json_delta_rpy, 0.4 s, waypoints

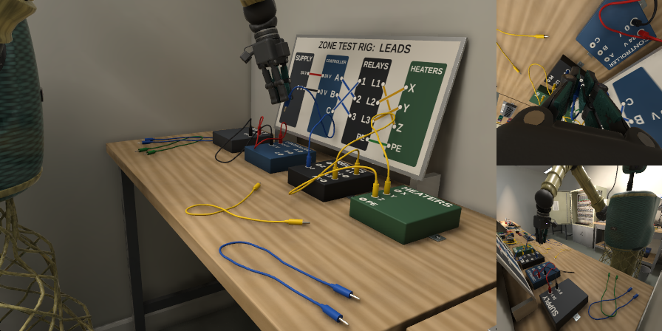R 775 -149 1065, 14 -28 -95, 89 45 0, 10. Base. Camera 194 -1133 1230, 42 86 -30, 90 -44 0

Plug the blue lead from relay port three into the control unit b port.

{"arm": {"position": {"x": 37.1, "y": 28.3, "z": -22.2}, "rotation": {"roll": -14.2, "pitch": -7.3, "yaw": -19.2}, "grip": 0.00}, "base": {"forward": -0.1, "left": 0.0, "turn_left": 0.0}}
